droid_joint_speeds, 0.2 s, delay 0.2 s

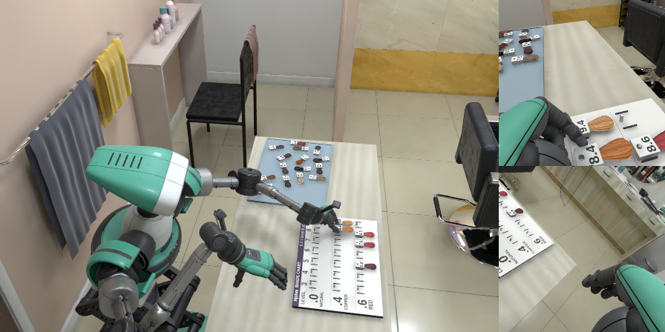R joints 123 55 -62 100 -86 97 -155, 502 -206 1171, 1 1 -100, 92 38 1, 96, tips 15 -12 123, 21 106 124, 4 106 125, -13 107 122, -28 104 102. L joints 75 44 -57 92 20 -109 137, 647 345 884, 53 10 -84, 18 -98 0, 11, tips 15 -30 124, 15 -67 126, 7 -45 66, -10 -42 59, -22 -41 53. Torso joints 161. Base. Camera 735 -1010 2191, -24 76 -61, 96 28 -2

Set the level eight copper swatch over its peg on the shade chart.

[0.00, 0.00, 0.00, 0.00, 0.00, 0.00, 0.00, 0.00, 0.000, 0.000, 0.000, 0.000, 0.000, 0.000, 0.000, 0.000, 0.000, 0.000, 0.000, 0.000, 0.000, 0.000, 0.000, -0.07, 0.00, -0.01, 0.00, -0.03, 0.05, 0.05, 1.00, 0.000, 0.000, 0.000, 0.000, 0.000, 0.000, 0.000, 0.000, 0.000, 0.000, 0.000, 0.000, 0.000, 0.000, 0.000, 0.000, 0.000, 0.000, 0.00]
